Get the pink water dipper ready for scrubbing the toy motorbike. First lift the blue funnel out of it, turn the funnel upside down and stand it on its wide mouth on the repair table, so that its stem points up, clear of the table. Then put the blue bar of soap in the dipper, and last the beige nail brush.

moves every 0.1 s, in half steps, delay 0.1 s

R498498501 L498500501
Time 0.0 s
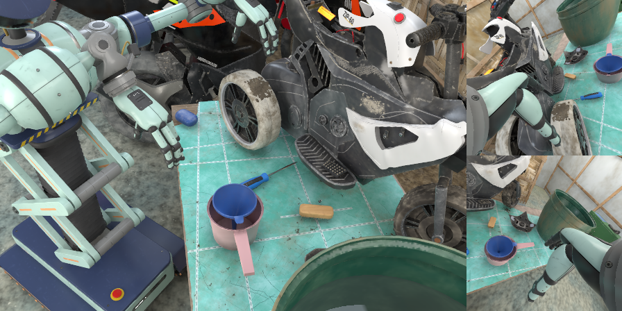C542 R460642412500600500580500440096t515488623i521606624m504606625r487607622e377613376 L515638514500600501420499560096t515512623i521394624m504394625r487393622e470641589

R498498501t500499499i500502499
Rt500492497i500509496m500505498r500503499 L498498501
Rt498485492i500517491m500513492r500510495
Rt499480487i500522484m500518487r500513491
Rt500484487i500517487m500518486r500520485
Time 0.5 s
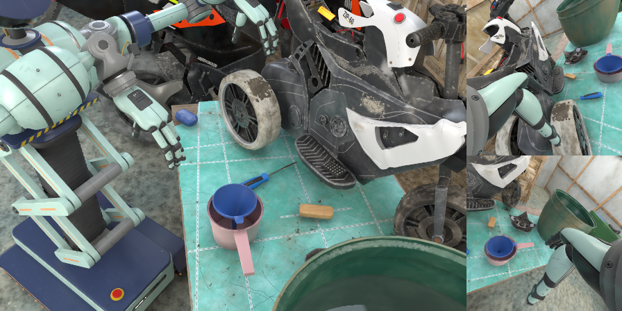C542 R460642412500600500580500440096t514477618i521615620m504615620r487613619e377613376 L515638514500600501420499560096t515512623i521394624m504394625r487393622e470641589

Rt500491492i500511490r500514488
Rt501496495i500504495m500506495r500509493
Rr500504497
Rt501500499i500499500m500500501r500501500
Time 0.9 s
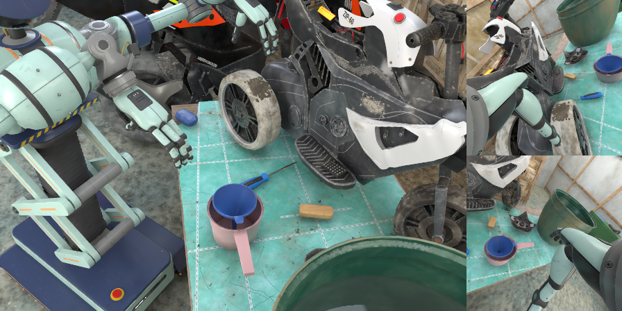C542 R460642412500600500580500440096t515464607i521629608m504630609r487629606e377613376 L515638514500600501420499560096t515512623i521394624m504394625r487393622e470641589

R503506505m500500501r500500499
R515516508500498500500r500499501
R530530514500496500500m500499500r500499501
R545544519500494500500t500503503i500498502m500498501r500497503
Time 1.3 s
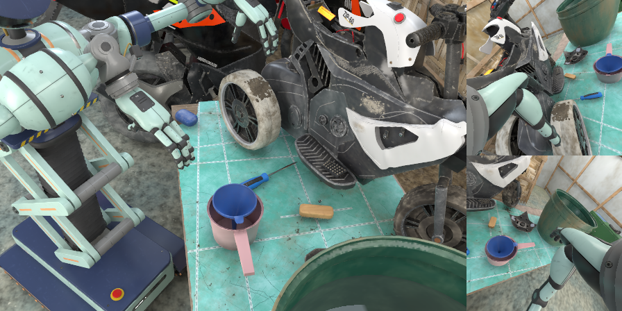C542 R463644413500600500581500441096t515465607i521629608m504630609r487630605e380615377 L515638514500600501420499560096t515512623i521394624m504394625r487393622e470641589

R554556522500494500500t500501501m500497502r500498501
R560562523499492498500i500499500m500499500r500497502
R562564524499492498500t500506505i500495503m500497502r500498502
R562564526500492498500t500500501i500498502m500499502r500499501
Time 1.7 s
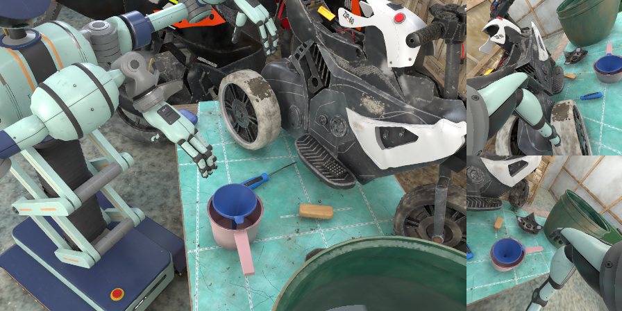C542 R476657418500600500584500446096t515466608i521627609m504627610r487627608e390622382 L515638514500600501420499560096t515512623i521394624m504394625r487393622e470641589

R562564526500492498500t500503503i500497503m500496503r500498502
R564564526500492500500t500502501i500499500m500499500r500496503
R564564524500492500500t500512507i500494503m500496501
R562562524499492498500t500501501i500498502m500498502
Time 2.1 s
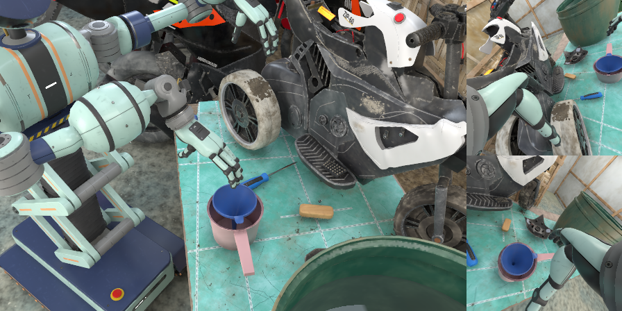C542 R491672423499600500587501451096t515470612i521623612m504624613r487623611e400630390 L515638514500600501420499560096t515512623i521394624m504394625r487393622e470641589

R552566521499494498500t500501501i500499502m500497503r500498502
R539572516500496498500t500498499i500499502m500497503
R522562510500496498500t500501501
R507544504t500503502i500496502m500499500
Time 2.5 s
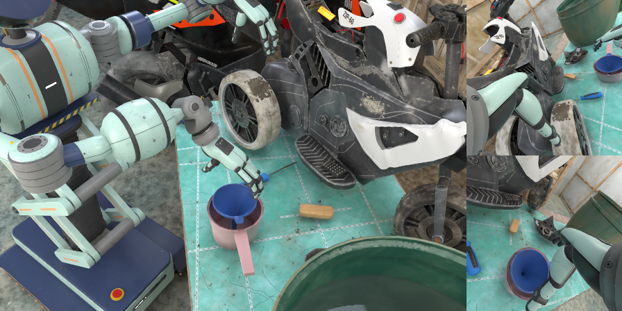C542 R502688427499600500589501454096t515473614i521621615m504620616r488621613e406638397 L516638514500600501420499560096t515512623i521394624m504394625r487393622e470641589

R500524502t500512506i500491504m500496501
Rt500499500i501500500m500500501
Rt500501501i500499501m500500501
Rt500494497i500505498m500502500
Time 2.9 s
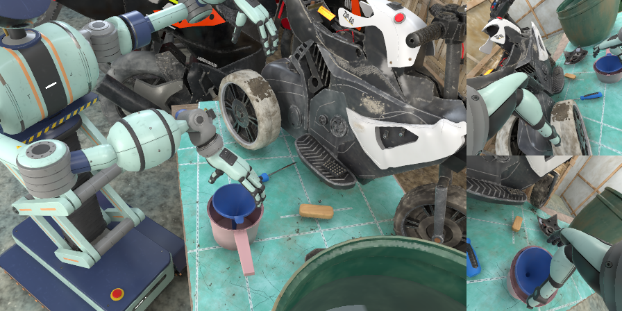C542 R502692427500600500589500455096t515478618i521616617m504619617r488621613e406640397 L515638514500600501420499560096t515512623i521394624m504394625r487393622e470641589

hold
hold
R495498503
R493498502
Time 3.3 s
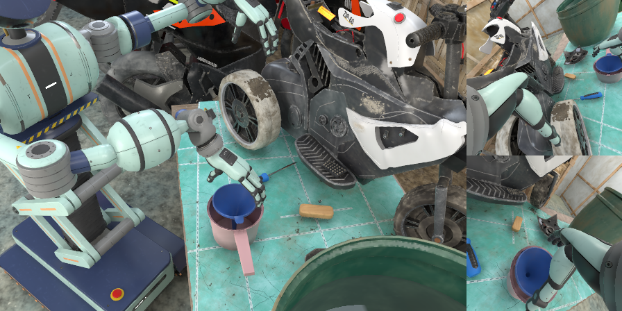C542 R502692427500600500589500455096t515475615i521619616m504620617r488621613e406640397 L515638514500600501420499560096t515512623i521394624m504394625r487393622e470641589

hold
hold
Ri500499500r500499501
R500506502t500501500m500499500
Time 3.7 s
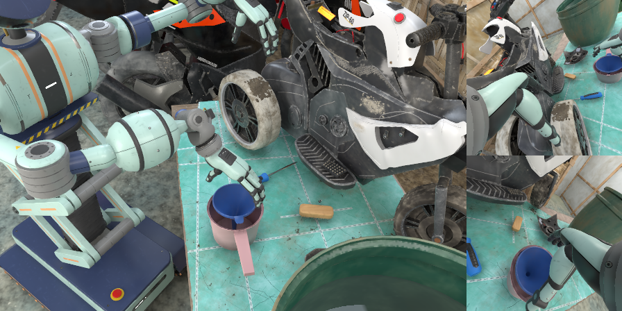C542 R502692427500600500589500455096t515474615i521619616m504620617r488621613e406640396 L515638514500600501420499560096t515512623i521394624m504394625r487393622e470641589

R500516502t500502501i500498501m500499501r500498501
R500530502i500500501m500499500r500498501
R500536500t500505502i500498501m500499500r500498501
R498530500t500501501i500499501m500498502
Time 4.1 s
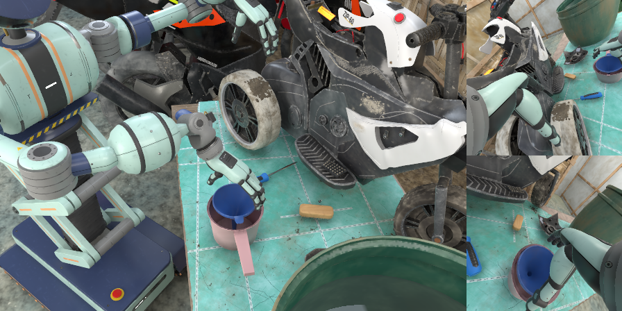C542 R502697427500600500589500455096t515476616i521618617m504619617r488619614e407643397 L515638514500600501420499560096t515512623i521394624m504394625r487393622e470641589

R498522501t500501501i500498501m500500501
Rt500504502i500497502m500499501
Rt500499500i500499500
Rm500499501
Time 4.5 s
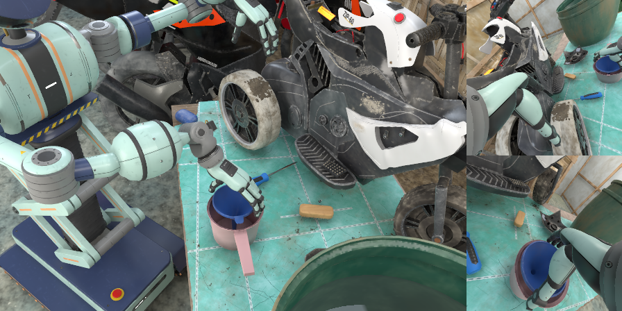C542 R503701427500600500589500455096t515480618i521615618m504618618r488618615e407645397 L515638514500600501420499560096t515512623i521394624m504394625r487393622e470641589

R496498501t500500501i500498501m500497502r500497502
Rt500505503i500494504m500494504r500493504
Rt500509505i500491506m500491505r500490506
Ri500495504m500495503r500495503
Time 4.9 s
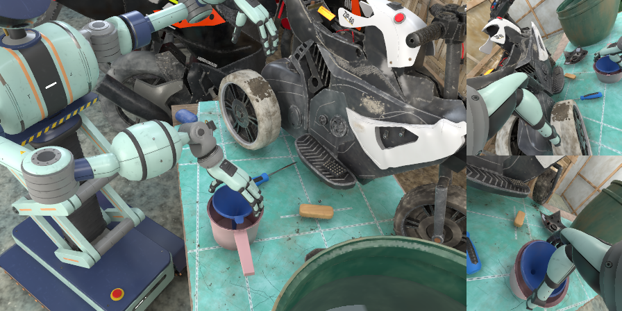C542 R503701427500600500589500455096t515481620i521612620m504613621r488613618e407645397 L515638514500600501420499560096t515512623i521394624m504394625r487393622e470641589

Rt500506502i500496502m500495502r500496503
R498500501t500506502m500500499r500496501
Rt500510503i500494502m500499500
Rt500512504i500493502m500498500
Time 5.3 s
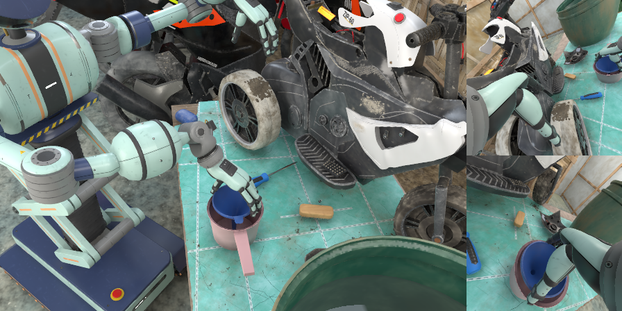C542 R503701427500600500589500455096t515484621i521610622m504609623r488606621e407645397 L515638514500600501420499560096t515512623i521394624m504394625r487393622e470641589

Rr500498501
Rr500497501
hold
Rr500498501
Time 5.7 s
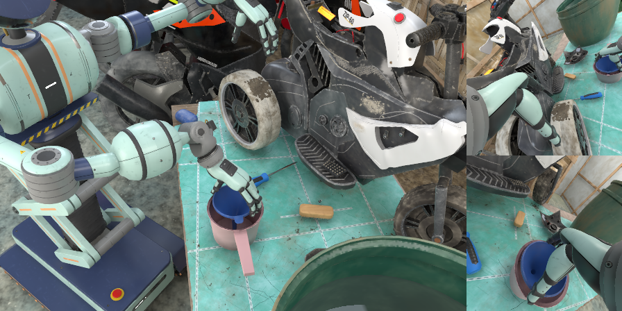C542 R503701427500600500589500455096t515485622i521609623m504609623r488606622e407645397 L515638514500600501420499560096t515512623i521394624m504394625r487393622e470641589

hold
R498490501 L497500497498500501500t500498500i500501500m500501500r500501500
R498474501 L493500488494498507500t500493502i500504501m500502500
R498448501 L488500483491496512500t500498501i500502501m500503500r500503500
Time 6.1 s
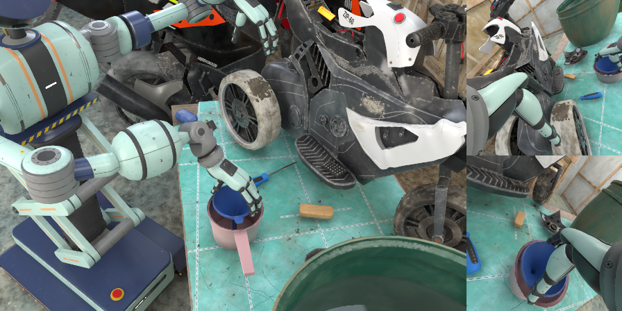C542 R503700427500600500589500455096t515485622i521609623m504609623r488606622e407643397 L515638513498600499420499560096t515511623i521395625m504394625r488394622e471642589

R498420501 L486502480488496514500m500502500r500502500
R498400501 L485502478486496515500t500499500i500502500m500503500r500503500
R498394501 L483502471483494518500t500497501i500503501m500501500r500503500
R490398500507502496500 L480504464481492520500t500486503i500508502m500504501r500505500
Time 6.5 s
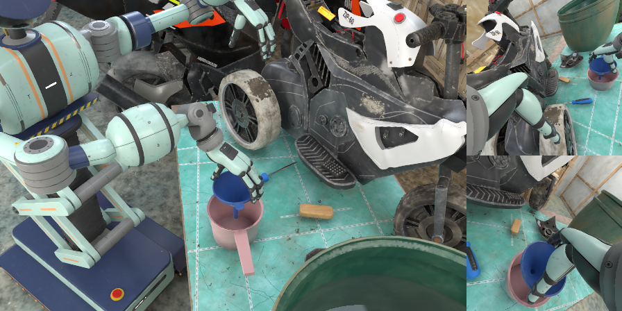C542 R503682427500600500589500455096t515485622i521609623m504609623r488606622e406633398 L512639507487599490418495557095t515508624i521399625m504398625r488397622e472642587

R479410495517502490500 L479506460480494522500t500497500i500503500m500503500r500502500
R467432492524502485500e470506455 L478506457478494523500t500499499i500503499m500505500r500504500
R463462493529504483500e464526446 L477504459477492525500t500503498r500504500
R461480492532504481500 L477506461479492526500t500499499i500503499m500505500r500505500
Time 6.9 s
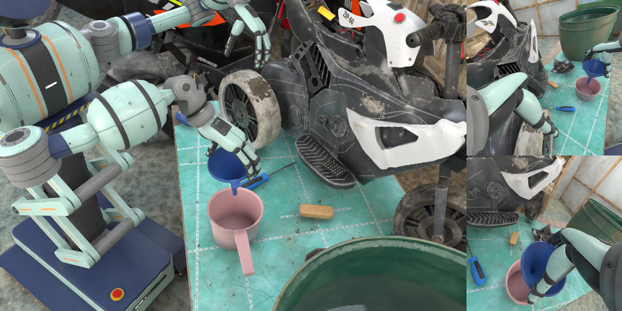C542 R498664426509599514588499453096t515485622i521609623m504609623r488606622e398631387 L507640497471592474417490554084t515502625i521404626m504402625r488402622e473644586

R461482492532502481500 L479506460480494524500t500496500i500504500m500505500r500505500
R459484492532502481500t500510503i499495502m500497501r500499500 L477506459478494523500t500495500i500506500m500505500r500505500
R458484494532502481500 L477506461478492523500t500495500m500505500r500505500
R458484494532504481500 L477506461480492524500t500495500i500506500m500505500r500505500
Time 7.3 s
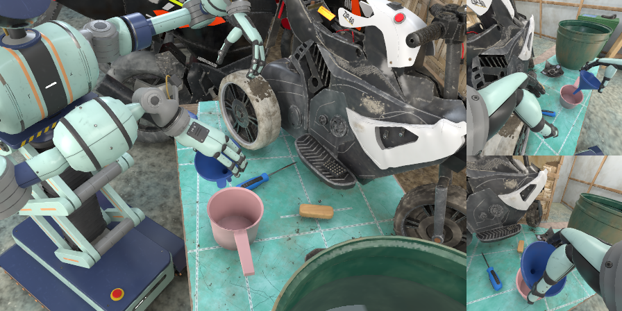C542 R490660424524590536587496451096t515486622i521609622m504609623r488606622e386638375 L502641487457580458417482552075t515498624i521409625m504408625r488408622e473646586

R460482494533504482500 L477506461478492523500t500495500m500505500r500504500
R460484494533502482500 L477508459478492523500t500495500i500506500m500505500r500505500
R460486494532502481500 L477508461478492523500t500496500m500505500r500504500
R460486494532502481500t499509502i500493502r500498501 L475508461480494524500t500496500i500505500m500505500r500505500
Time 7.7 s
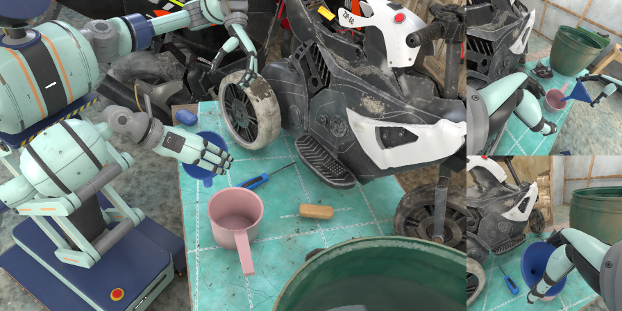C542 R482656423538574556585496447096t515486622i521609622m504609624r488606622e373647366 L497643477446563444418475551063t515492624i521415625m504414625r488414622e473648586

R460484494532502481500 L477508461480494524500t500496500m500504500r500504500
R462484495532502481500 L475508459478492523500t500496500i500505500m500505500r500505500
R462486497532502481500 L477508459478492523500t500496500m500504500r500504500
R460486496532504481500 L475508459480492524500t500496500i500505500m500505500r500505500
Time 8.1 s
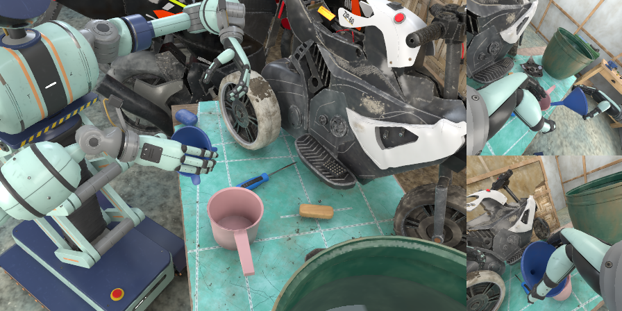C542 R475652422549552570583496445096t515486622i521608623m504608624r488606622e361657362 L492644467440542432420468551053t515488624i521420625m504420625r488419622e473651586

R462486497532504479500 L475508459480492524500t500496500i500504500m500505500r500504500
R462486497532502479500 L475508461478494523500t500496500i500505500m500505500r500505500
R462488497532502481500 L475508461478494523500t500496500i500504500m500504500r500504500
R465488499529502483500 L480508466483494520500t500496500i500504500m500504500r500505500
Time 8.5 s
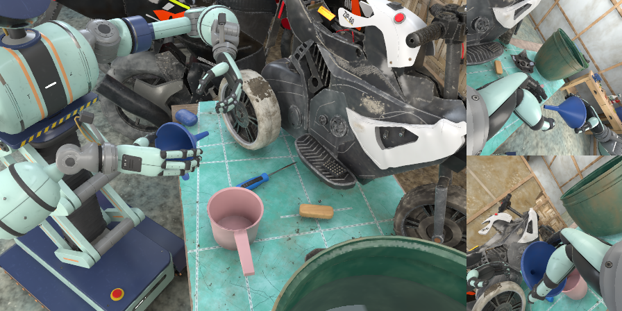C542 R467648421557526578581498441096t514486622i521608623m504608624r488606622e349669362 L486645457438519424424462553042t515483624i521426625m504426625r488425622e474655584

R471488501524502485500 L484504475486494515500t500496500r500503500e515514475
R475490500522500487500 L484504480489496512500t500496500i500503500m500503500r500503500e512516476
R479492501519500488500 L486502482489496512500t500496500e513520474
R485492502513502491500 L489502485492496508500t500493498i500504499m500503499
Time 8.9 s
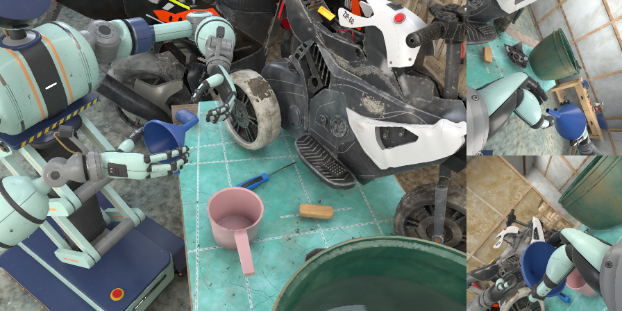C542 R461645420560505580580499440096t514486622i521608623m504608624r488606622e343678364 L483646451439504421427459554034t515479624i521430625m504430625r488429622e475657582

R493500504 L493502494497498503500t499499500i500501500m500501500
Lt500498500i500501500m500501500
Lt500493499i500504500m500502500
Lt500499500i500499500m499500500
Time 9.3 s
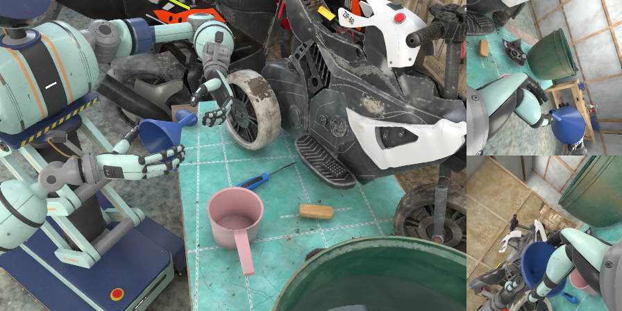C542 R460645420560500580580500440096t514486622i521608623m504608624r488606622e343680365 L482646449440500420427458554028t515475624i521432625m504431625r488430622e475658582

Lt500502500m500499500
hold
L495496503
R499498504t501509503i499495502
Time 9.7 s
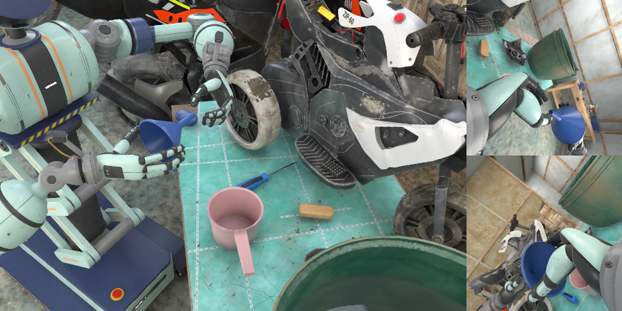C542 R460645420560500580580500440096t514486622i521608623m504608624r488606622e343680365 L482646449440500420427458554029t515475624i521431625m504431625r488430622e475657582

hold
hold
hold
L491500487500502500500i500501500m500501500r500501500
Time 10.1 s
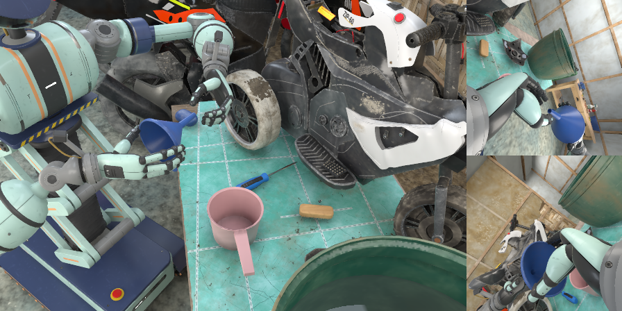C542 R460645420560500580580500440096t515485622i520609623m504608624r487606622e343680365 L482646449440500420427458554030t515475624i521431625m504431625r488430622e475657582

L482502473498504500500t500498500r500502500
L472502462t501491498i500504499m500503499
L466500456500502502500t500499500i500502500m500502500r500502500
L467498461t500499500m500501500
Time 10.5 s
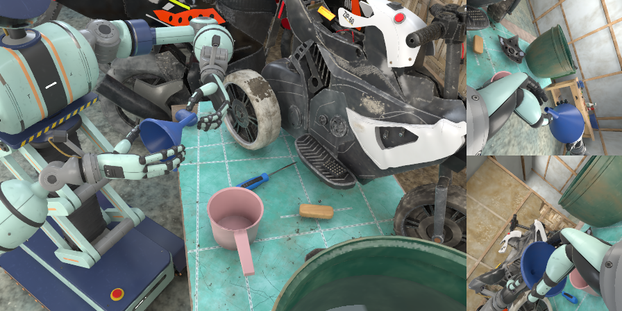C542 R460645420561500580580500439096t515485622i520609623m504608624r487606622e343680365 L478647443439500421428458556023t516471623i521433625m504433625r488432622e479660574

L474498473t500495500i500503500m500502500
L485498486t499501501i500500501m499500500
Lt500497500i500502500m500502500
Lt499504501i500499500m500499500
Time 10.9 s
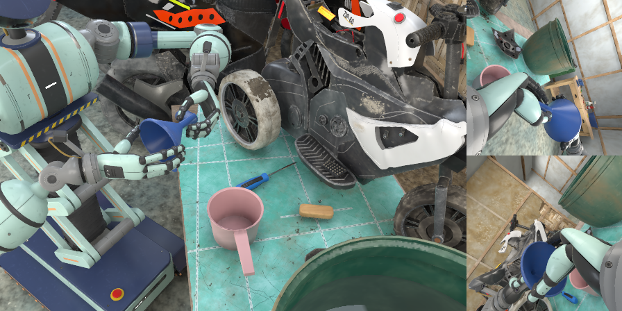C542 R460645420561500580580500439096t515485622i520609623m504608624r487606622e343680365 L474646437438499421429457556021t515470624i521434625m504434625r488433621e480662570

Lt500500501i500502500m500501500r500501500
Rt499509503r501499500 Lt500497500i500504500m500504500r500505500
Lt500495500
Lt500494500i500505500m500504500r500505500
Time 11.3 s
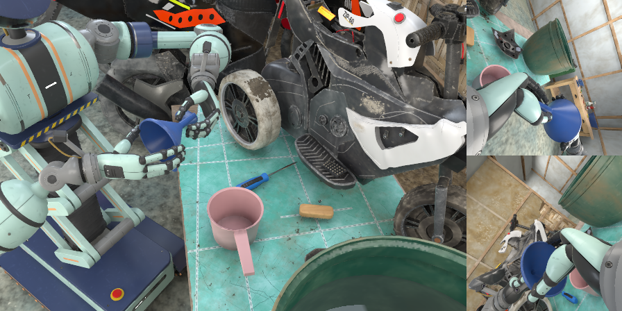C542 R460645420560500580580500440096t515485622i520609623m504608624r488606622e343680365 L474646437438499421429457556018t515470625i521437625m504437625r488436622e480661570

Lt500501500i500504500m500504500r500505500
Lt500501500i500505500m500504500r500505500
Li500499500m500505500r500505500
Lm500505500r500505500
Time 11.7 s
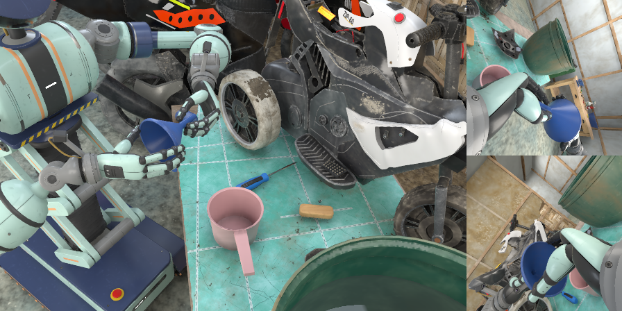C542 R460645420560500580580500440096t514485622i521609623m504608624r488606622e343680365 L474646437438499421429457556013t515470625i521441626m504441625r488442622e480661570

Lt500495499i500503499m500500499r500505500
Lt501487497i500508498m500501499
Lt501486496i500509498
Lt501489497i500506498m500503499
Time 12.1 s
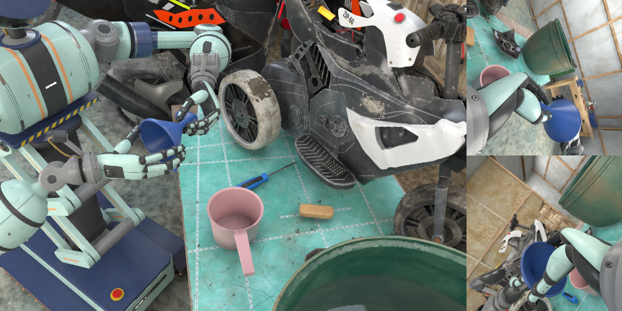C542 R460645420560500580580500440096t514485622i521609623m504608624r488606622e343680365 L474647437438499421429457556010t515467625i521442625m504442625r488447622e480661570

Lt501489497i499507498m501505498
Lt501487496i499509497
hold
R497500503t501506502i500496501r500499500
Rt500502501i500499500m500499500 Li499508497
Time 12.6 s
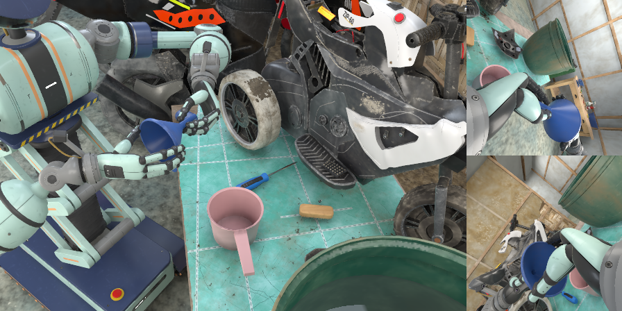C542 R460645420561500580580500439096t514485622i521609623m504608624r488606622e343680365 L474646437438499421429457556009t515467624i521442625m504442625r488447622e480661570

Rt499500500i500501500m500501500r500501500
Rt499500500i500501500r500501500
Rt500500499m500501499r500501499
Ri500501499m500501499r500501499
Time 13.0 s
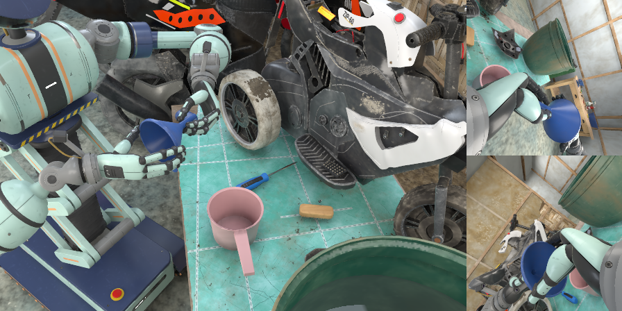C542 R460645420561500580580500439096t514483621i521611622m504610623r488607621e343681365 L474647437438499421429457556010t515467624i521442625m504442625r488447622e480661570

Rt500498498i500503497m500503497r500503498
Rt500493495i500510493m500507496r500509495
Rt501491495i500508493m500509495r500510494
Rt501494496i500508493m500506497r500508495
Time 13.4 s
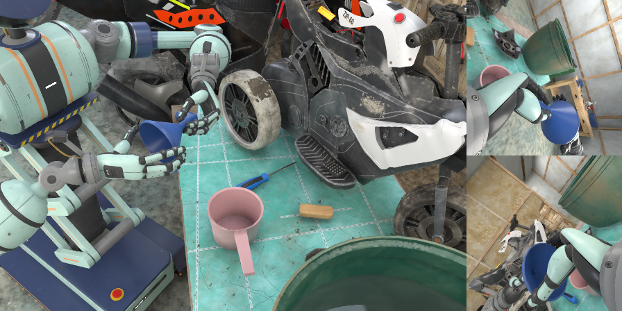C542 R460645420561500580580500439096t514477617i521617618m504616619r488615617e343681365 L474647437438499421429457556010t515467624i521442625m504442625r488447622e480661570

Rt501498499i500501499m500502499
hold
R496498501 L497498503
R488498489 L507498514
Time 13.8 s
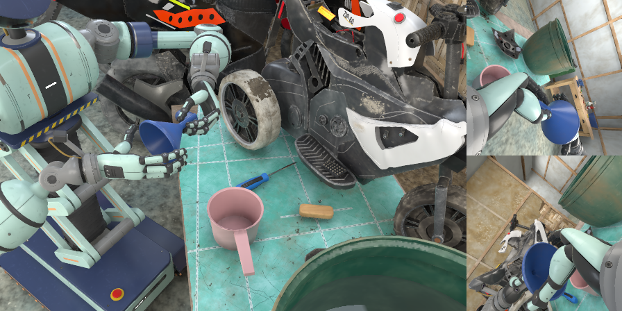C542 R460645420560500580580500440096t515475616i521618617m504618618r488619614e343680365 L474647438438499421429457556010t515467624i521442625m504442625r488447622e480661570

R476498473 L516500527501500496500
R458498461493498504500 L520508534505504487500
R447498456483498510500 L518518533509510480500
R455498472476496515500 L512522528513514474500
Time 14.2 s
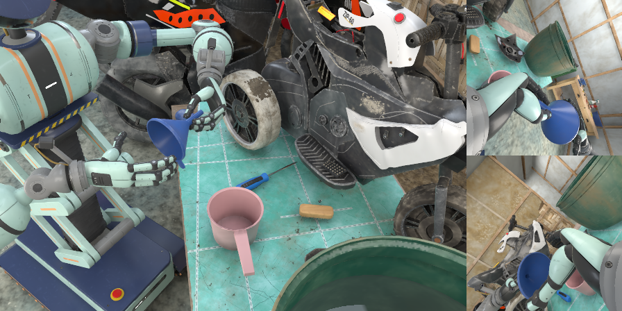C542 R452645412560507580580499440096t515475616i521618617m504618618r488619614e330669361 L478649444436508424428461557010t515467624i521442625m504442625r488447622e478660576

R468498494471496517500 L505524520516514471500
R474498506467496518500 L502526517516514469500
R475500510467494518500 L500528515514516468500
R473500508467494518500 L500526515514516468500
